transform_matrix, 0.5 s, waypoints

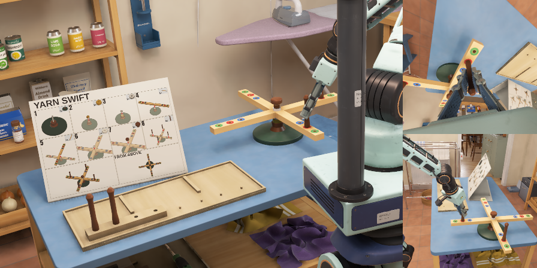R 527 -34 965, 28 34 -90, -78 62 0, 13. Camera -1073 648 1677, 89 -19 -40, -25 -96 -9
matrix: -0.559 -0.781 0.278 0.527 -0.702 0.625 0.342 -0.034 -0.441 -0.005 -0.898 0.965; gripper: 0.013

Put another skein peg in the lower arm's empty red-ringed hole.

matrix: -0.559 -0.781 0.279 0.528 -0.702 0.625 0.342 -0.034 -0.441 -0.005 -0.897 0.965; gripper: 0.042
